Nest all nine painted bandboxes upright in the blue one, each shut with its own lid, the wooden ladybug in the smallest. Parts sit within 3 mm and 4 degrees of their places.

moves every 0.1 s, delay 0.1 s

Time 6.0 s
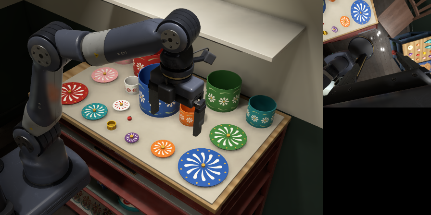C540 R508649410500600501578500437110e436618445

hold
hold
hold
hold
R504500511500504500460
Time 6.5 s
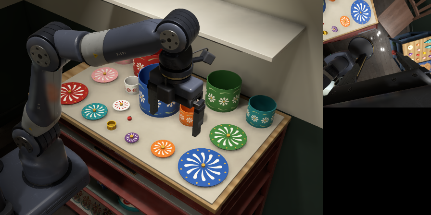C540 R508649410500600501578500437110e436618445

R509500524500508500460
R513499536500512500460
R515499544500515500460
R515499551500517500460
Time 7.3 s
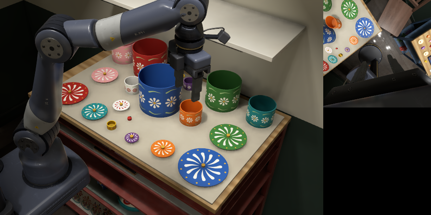C540 R518649444500600500547500412052e439618456

R503500555501518499500
R499500554500518499500
R497500552501516500500
R493504546502506499500
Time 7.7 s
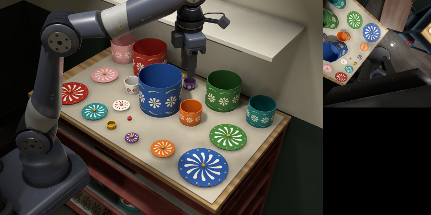C540 R519649468500600499522499402036e438618463

R491510537502495498500
R488514534503487498500
R487516534503483498500
R487516534503481497500
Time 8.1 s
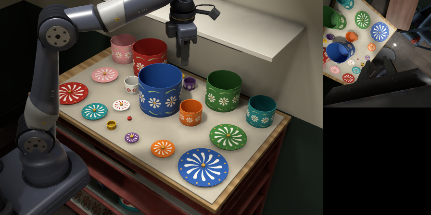C540 R515654485503600503531502405036e432615466

R487516534503481497500
R487516535503481497500
R487516535503481496500
R487516535503481496500
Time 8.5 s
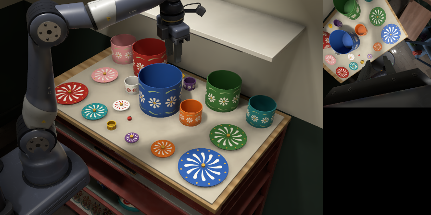C540 R509662500506600508556503417036e426614468

R487516534502482496500
R488517534502482496500
R487516534502482496500
R487516534502482495500
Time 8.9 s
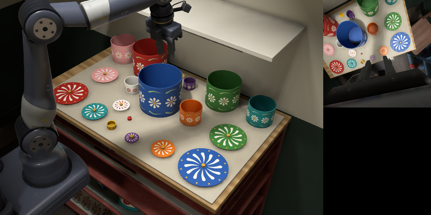C540 R504668514509599512575501433036e423613469

R487516535502482495500
R487516535502481495500
R487516535501482495500
R487517534501482495500
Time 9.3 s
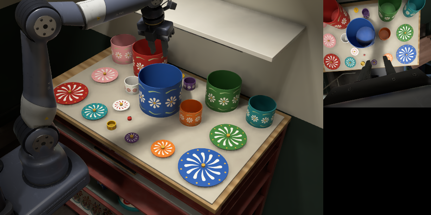C540 R498676531513598518591496459036e422613472

R487517535501482494500
R488516534501482494500
R487516535501482494500
R488516534501482494500
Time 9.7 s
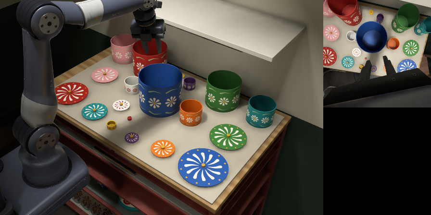C540 R493684546516596522598487486036e422614477

R488516534501482493500
R488517534500483493500
R487516534500483493500
R487516535500483493500
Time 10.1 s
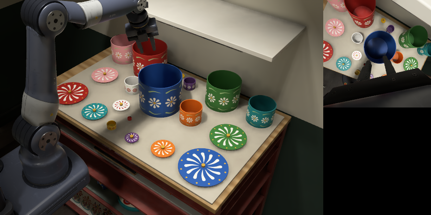C540 R488690560519595526597479508036e423616482

R487516534500483493500
R487517534500482492500
R487517534500483492500
R488517535499483492500
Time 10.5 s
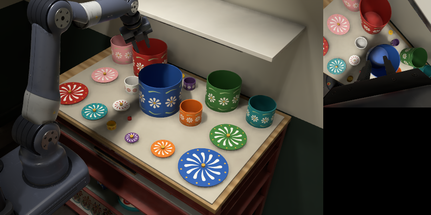C540 R482699577522592532587467536036e425619492

R488518536499483492500
R489519536499483492500
R490520537499483491500
R491522537499484491500
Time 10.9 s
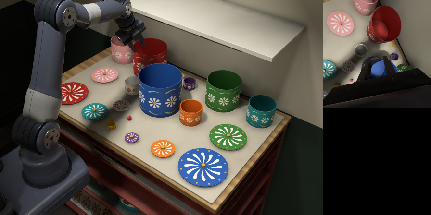C540 R477707593524590535570458557036e426625503

R493524536499486492500
R497525530500489494500
R500524524500492496500
R502518516500495498500
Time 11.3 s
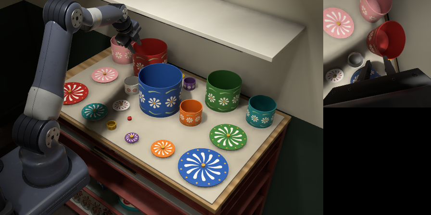C540 R475718608527588539553453570036e428633515

R502513509500498499500
R501507504
R500503501
hold
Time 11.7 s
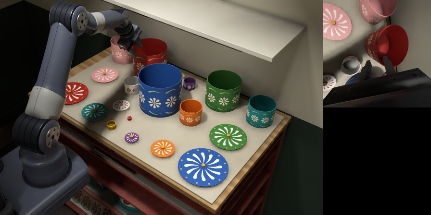C540 R475723612527588539551452572036e429636518

hold
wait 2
R500498497
hold
hold
